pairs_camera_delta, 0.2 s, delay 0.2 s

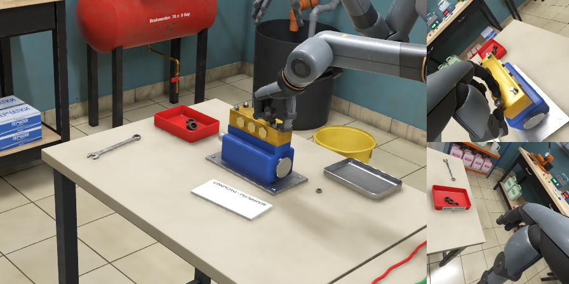R 179 -335 1959, -5 90 43, -100 -6 0, 96, tips 17 -13 122, 29 106 123, 6 107 125, -18 107 121. L 137 -31 1600, -4 91 42, 60 36 -72, 9, tips 17 -28 107, 25 -64 109, 6 -44 71, -13 -41 63. Base. Camera 787, 5 -90 -43

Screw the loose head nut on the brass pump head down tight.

R: position x=-1 y=+0 z=+1 | L: position x=+1 y=-1 z=-1 rotation rx=+2.5 ry=-41.7 rz=-18.9 grip=-7 thumb thumb_x=+0 thumb_y=-4 thumb_z=+1 index index_x=-1 index_y=+6 index_z=+0 middle middle_x=+0 middle_y=+0 middle_z=+3 ring ring_x=+0 ring_y=+0 ring_z=+4 | base forward=+0 left=+0 turn_left=+0.0
